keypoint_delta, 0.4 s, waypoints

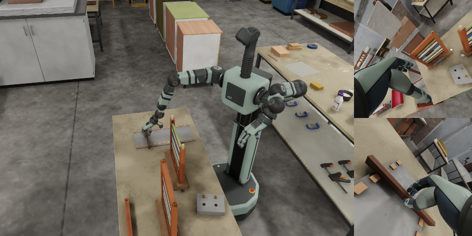R -204 1383 1596, -2 100 -1, -98 -3 -22, 16, tips 13 25 105, 20 53 106, 6 54 106, -8 34 56. L 338 846 946, 1 100 0, 92 -1 39, 81, tips 13 10 103, 18 -89 104, 3 -89 105, -11 -90 102. Base. Camera 1422, 1 61 79, 100 -2 0

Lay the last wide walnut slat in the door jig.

R500510500505500502496500500t500500500i500500500m500499500r500500500 L500500500500500500500500500 B500500500
